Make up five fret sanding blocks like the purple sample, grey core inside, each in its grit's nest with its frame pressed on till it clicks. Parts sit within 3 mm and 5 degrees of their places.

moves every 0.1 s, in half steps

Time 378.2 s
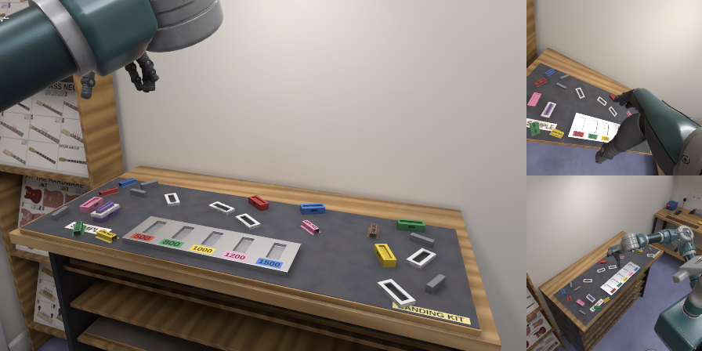C521 R435528431500600500557500582096t515488623i521606624m504606625r487607622l472604602e477491351

R497500500
hold
Ri501500500r500489501l500498501
Ri502500500m501500500r500458494l502476507
Rm502500500r502436467l506446496
Rm502500500r503448447l507438468
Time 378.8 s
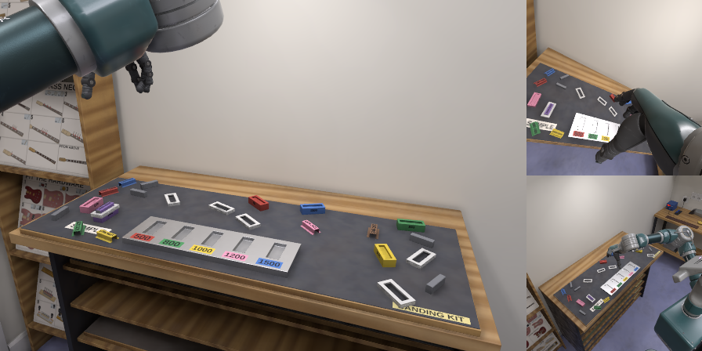C521 R435528431500600500557501582096t515488623i523605624m505606625r488564614l474578609e477491351

Ri501500500r502475456l504461454
Rl502488462
Rl500500484
Rr500501495l501500495
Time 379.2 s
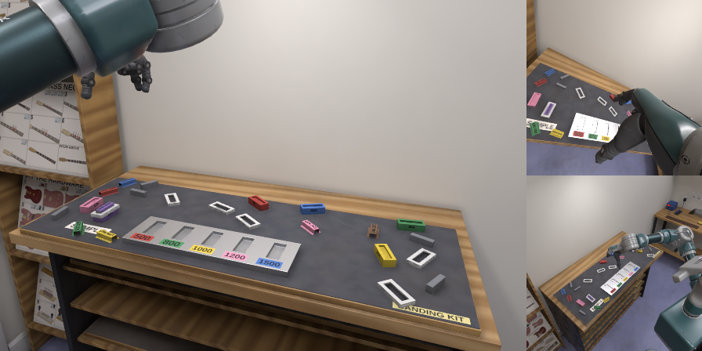C521 R435528431500600500557501582096t515488623i524605624m506606625r490539571l479539562e477491351

Rr500500498 B503500503
Rr500500498 B511499511
Rr500500498l500501499 B522499522
Rr500500498 B532499533
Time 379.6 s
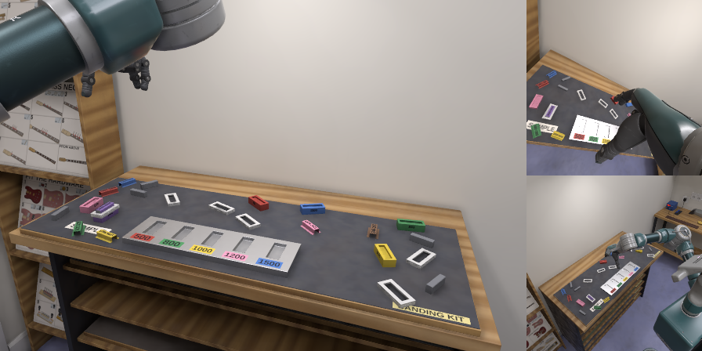C521 R433527435500600500555500584096t515488623i524605624m506606625r490539568l479539560e479491358

R499502506r500501499 B541499541
Rr500501499 B546498547
B548498549
B546499548
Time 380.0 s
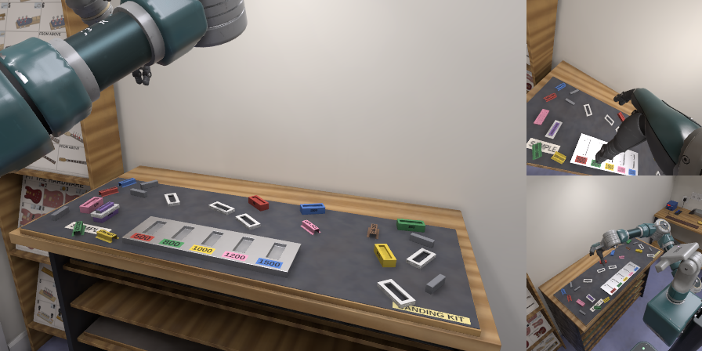C521 R429528458500600499544501590096t515488623i524605624m506606625r490540566l479539560e483491386

B542499543
B535499537
B527499528
B516500517
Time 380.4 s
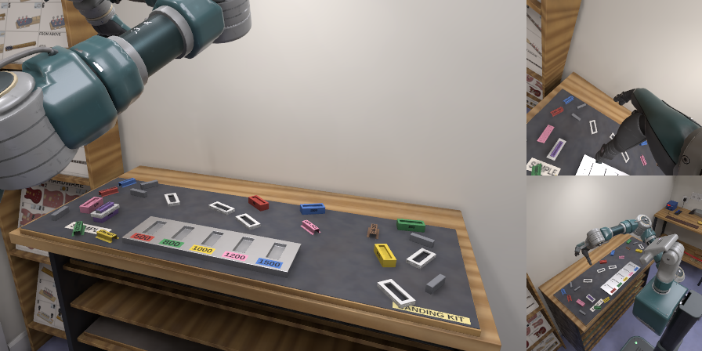C521 R421528476500600499533501594096t515488623i524605624m506606625r490540566l479539560e484491410

hold
hold
hold
hold
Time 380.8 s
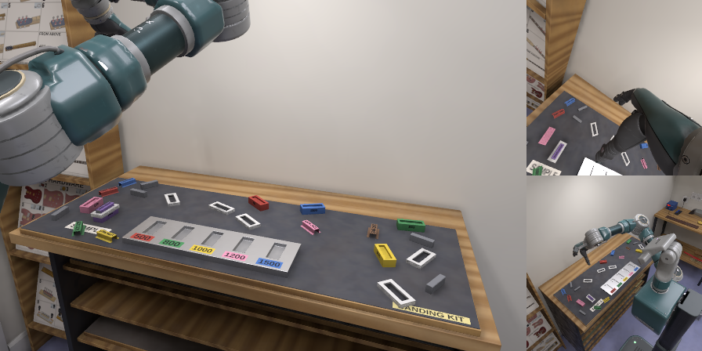C521 R420527476500600500532500595096t515488623i524605624m506606625r490540566l479539560e483490412

hold
hold
hold
hold
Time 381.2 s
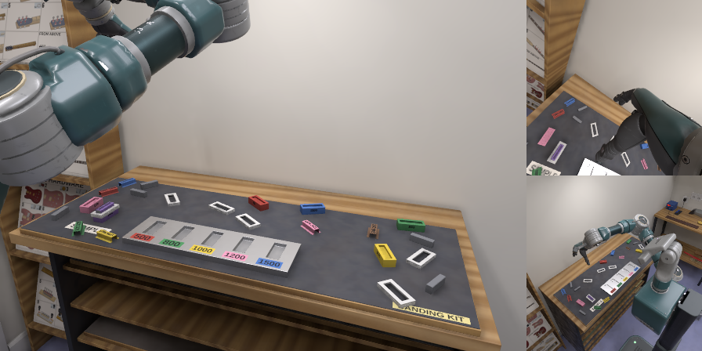C521 R420528477500600499532501595096t515488623i524605624m506606625r490540566l479539560e483491412

R510508497502504499500t500501500i500497501m500499500
R526518500502506499500t500506501i500490501m500493500
R547532501500510500500t500512501i500485501m500488500
R562542501500516500500t500514501i500488500m500488500
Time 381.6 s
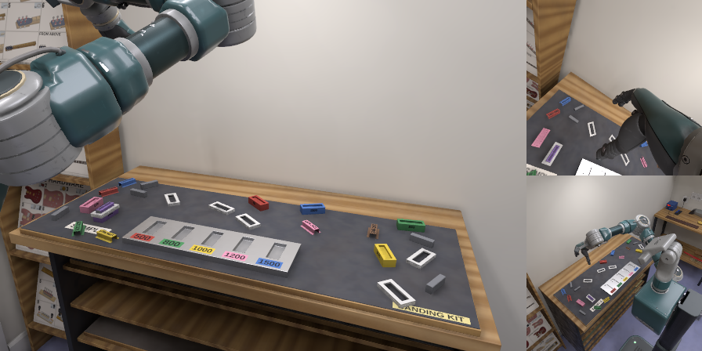C521 R426531477500600500536500593089t515494624i524595626m506600625r490540566l479539560e487493411

R575550501500518500500t500512500i500490500m500488500
R579556503500520500500t500512500i500489500m500488500
R581560501500520500500t500513500i500489500m500488500
R581562501502520499500t500506500i500496500m500489500
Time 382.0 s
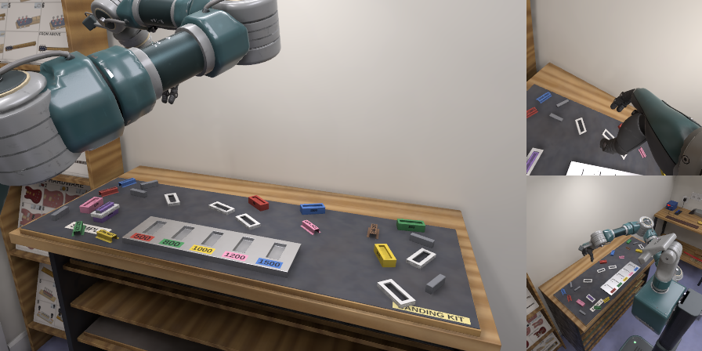C521 R442543478499600500549501587058t515510624i524581626m506585625r490540566l479539560e496500405

R581562501502518499500t500504500i500496500m500495500
R582566500499520498500t500503500i500498500m500497500
R582568500499520498500t500507499i500495499m500497499l500500499
R582568503502520499500t500501500i500499500m500499500l501500500
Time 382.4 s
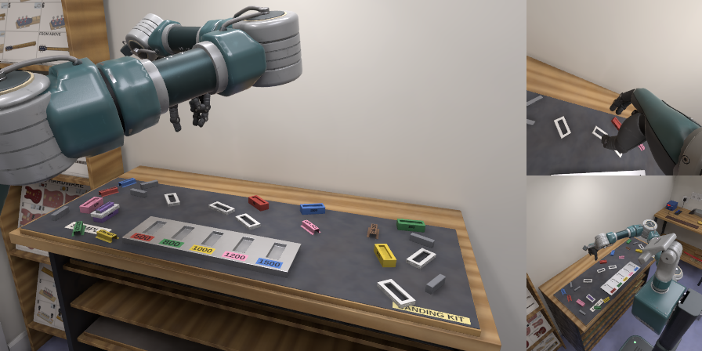C521 R460557478500600500561500579048t515515624i524577625m506578625r490540566l478539559e504508399

R581570501502520499500t500505500i500497500m500497500
R581572501500520500500t500499500i500502500m500501500l500500501
R581574501500520500500t500499500i500501500
R582578503500520500500
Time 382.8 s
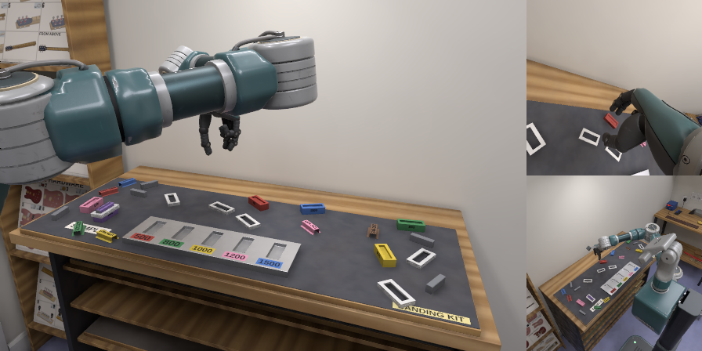C521 R478572479500600500572500570045t515517624i524577625m506578625r490540566l478539560e509516394

R584580502502520499500
R581578501502518499500
R572572501502516499500
R561562499500516500500e503522495
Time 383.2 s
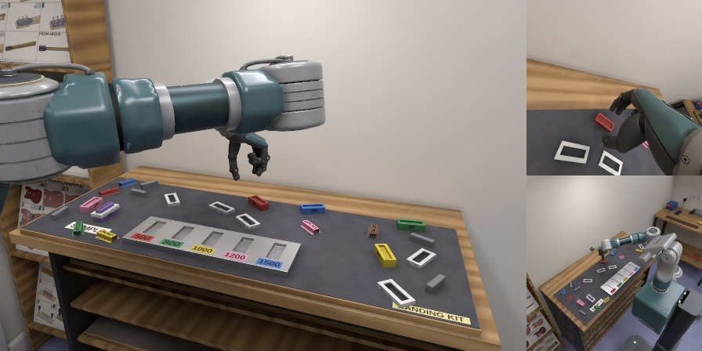C521 R495589479500600500580500560047t515516624i524578625m506578625r490540566l478539560e511524391

R543546499500512500500
R526526500502506499500
R510512500
R502504499
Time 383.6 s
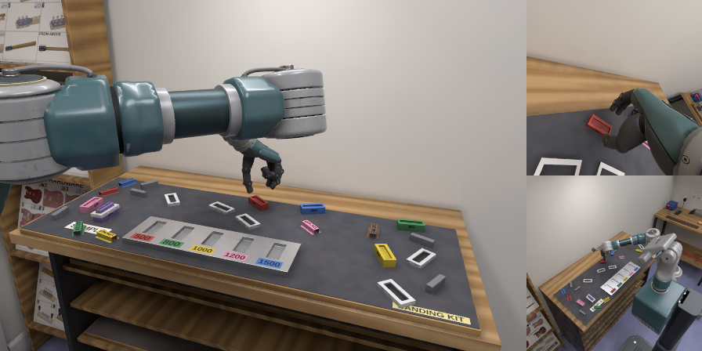C521 R502596479500600500583500555047t515516624i524578625m506578625r490540566l478539560e512526391

R497498500500502500500
hold
hold
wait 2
R496498498
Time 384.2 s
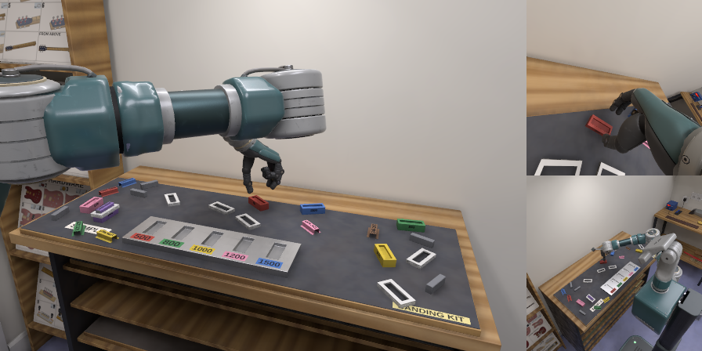C521 R502596480500600500584500555047t515516624i524578625m506578625r490540566l478539560e511526391

R495496497
hold
hold
hold
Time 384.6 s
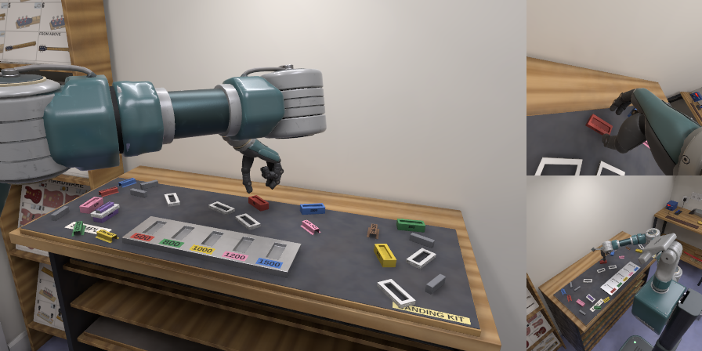C521 R502596479500600500584500555047t515516624i524578625m506578625r490540566l478539560e512526391

R482476497505490496500
R468452495509482492500
R454440494513474487500
R448444493514470486500
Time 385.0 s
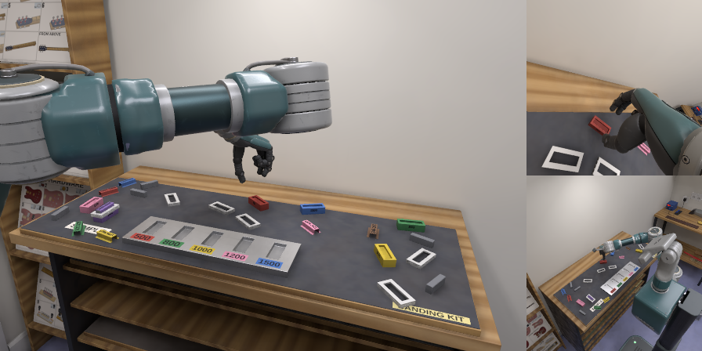C521 R495586479506600507575491566047t515516624i524578625m506578625r490540566l478539560e513523388

R444452494514466486500
R444456494517466486500
R444464494517468486500
R445470493516468487500
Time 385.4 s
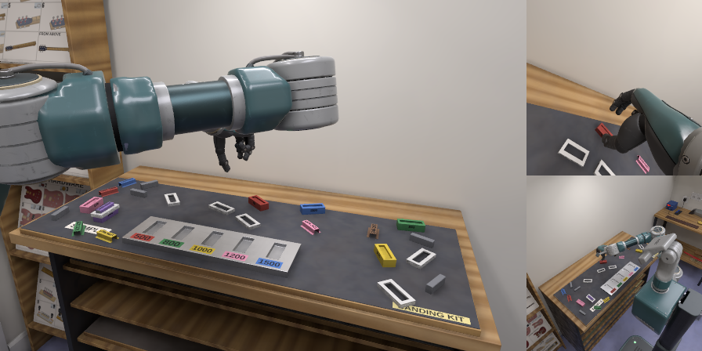C521 R484578479513597521556476579047t515516624i524578625m506578625r490540566l478539560e515521384

R452480495513470487500
R461486496512476490500
R475494497506486495500
hold
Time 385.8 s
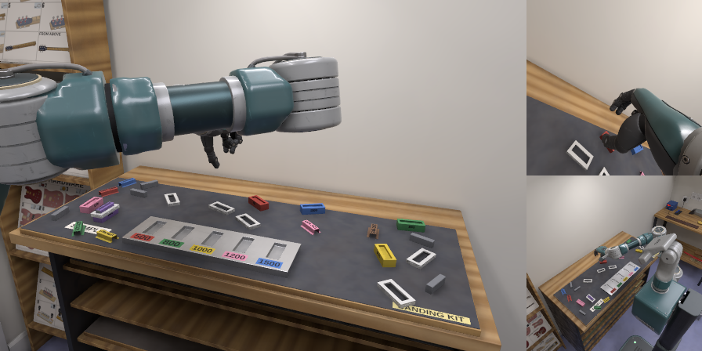C521 R478575478515595529542468585047t515516624i524578625m506578625r490540566l478539560e515521383

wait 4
R496500498
R492502496500500503500
R486506496498500507500
R482508497496500511500e500494500
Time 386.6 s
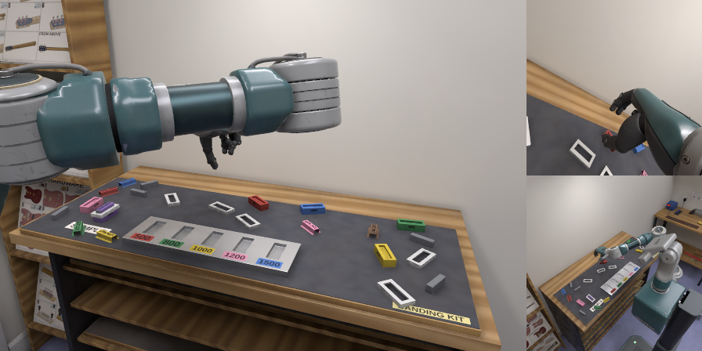C521 R477576478512595528543469585047t515516624i524578625m506578625r490540566l478539560e515521383

R476512496494500515500e498494504
R471514495492500519500e500498503
R464516493490500523500e500498503
R458520490489500524500e496500508
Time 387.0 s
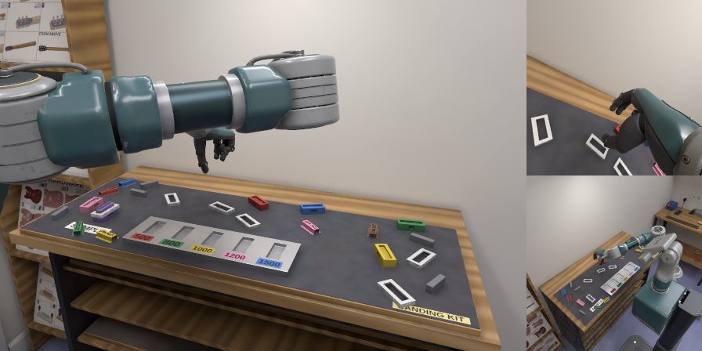C521 R471580477499597523547480586047t515516624i524578625m506578625r490540566l478539560e515520384

R453518489488500530500e496502508
R446516487486502534500e496502508
R440516487485502538500e496500508
R433512484483504542500e496498508
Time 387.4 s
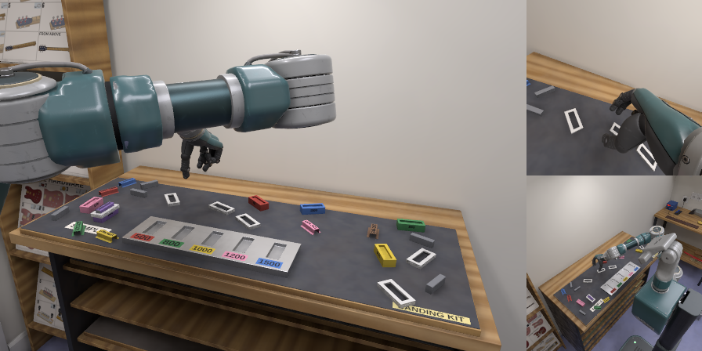C521 R459584474476596514550500587047t515516624i524578625m506578625r490540566l478539560e514520386

R429506485482506545500e496500508
R423502485482506548500e493502513
R418496484479508550500e493500516
R416488485477512554500e494498512
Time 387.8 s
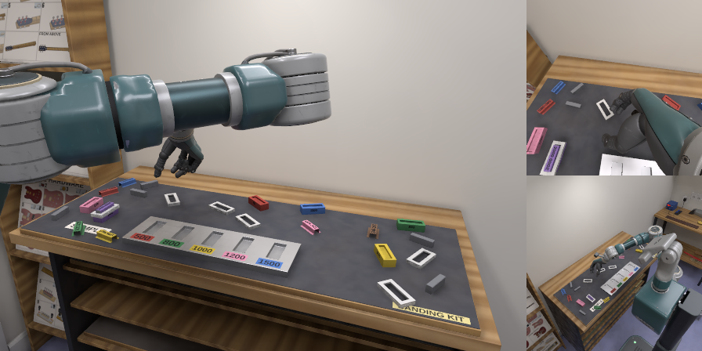C521 R443584471445584503549529582047t515516624i524578625m506578625r490540566l478539560e512520389

R415480487477514557500e491500515
R417470490475516559500e491500515
R417458493472518561500e493500513
R419454499471522562500e493504513
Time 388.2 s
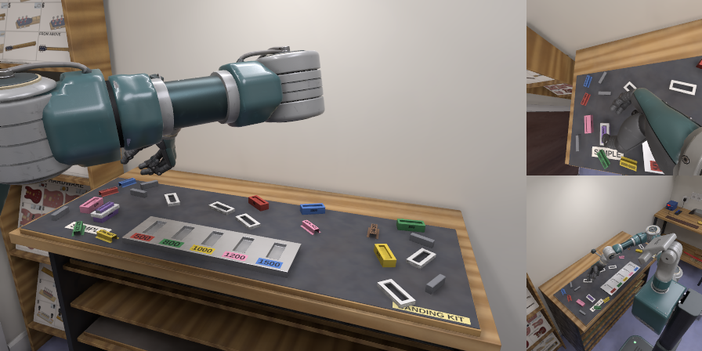C521 R425577469416554499539562568047t515516624i524578625m506578625r490540566l478539560e510520392

R423444506469524564500e489506519
R430438513468528565500e489504519
R438436519466530566500e491500515
R447434527463532566500e491504515
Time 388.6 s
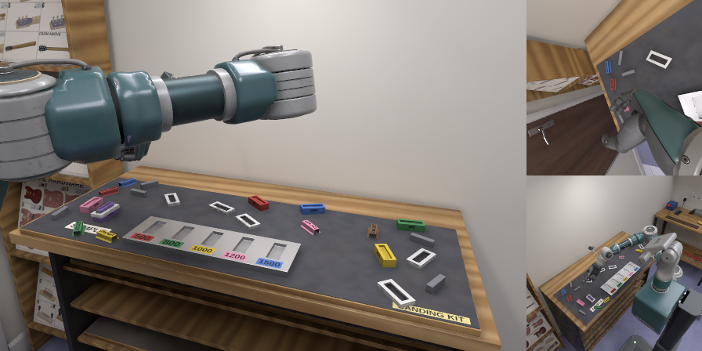C521 R409563472401511510515588545047t515516624i524578625m506578625r490540566l478539560e508519396

R458432534460534565500e490508516
R467432542459536564500e490504516
R478440549455538562500e490504516
R487444554454540561500e490506516
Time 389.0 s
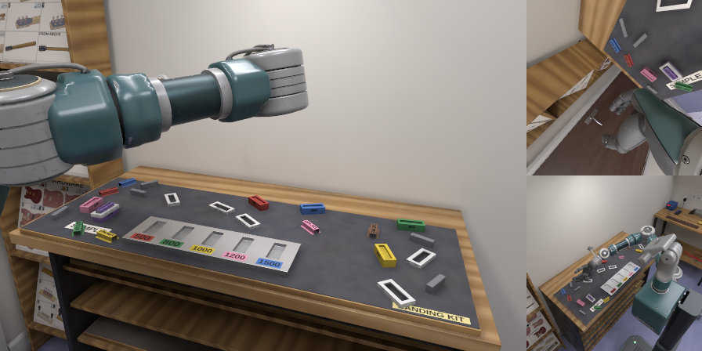C521 R403548482411474538479596517047t515516624i524578625m506578625r490540566l478539560e505519400

R497454557451542560500e488510517
R505468557450542559500e487512518
R512480557448542557500e487506516
R517492556446542554500
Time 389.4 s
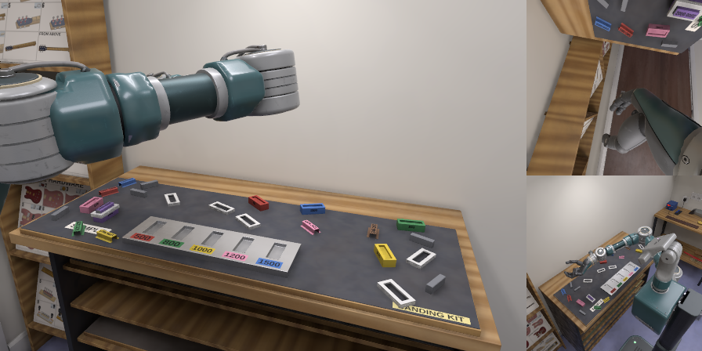C521 R406540496443463573442582496047t515516624i524578625m506578625r490540566l478539560e502520404

R520504550443542551500
R521514545444542548500
R520528538442542547500
R518538529441540545500e487504516
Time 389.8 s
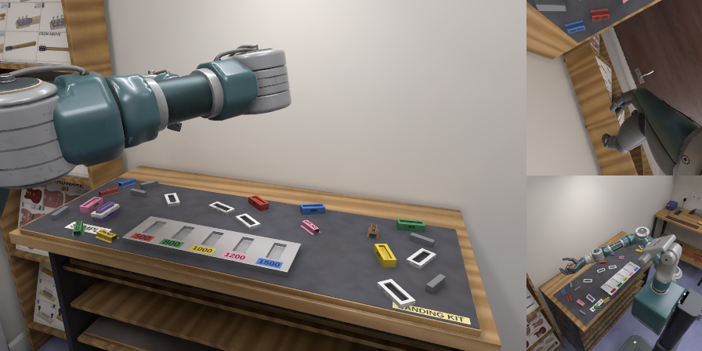C521 R412544507479485597416553490047t515516624i524578625m506578625r490540566l478539560e499520408

R514544520440538541500e487504516
R510552510441536538500e484508518
R504556499441534535500e484502515
R501556489441532532500e486502514
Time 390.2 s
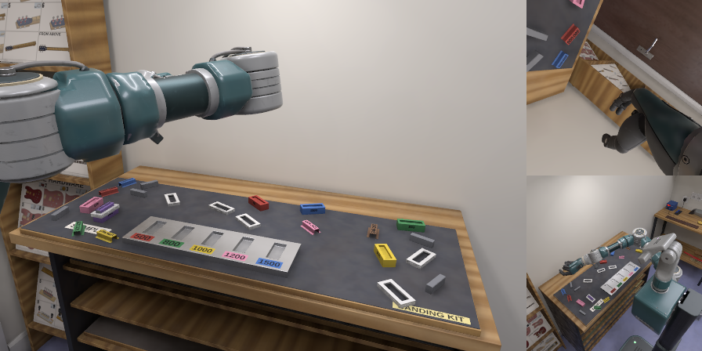C521 R416556510504526597403524498047t515516624i524578625m506578625r490540566l478539560e496521411

R495554481441530529500e484502515
R489552473442528527500e484500515
R485552466443526525500
R483544463446522523500
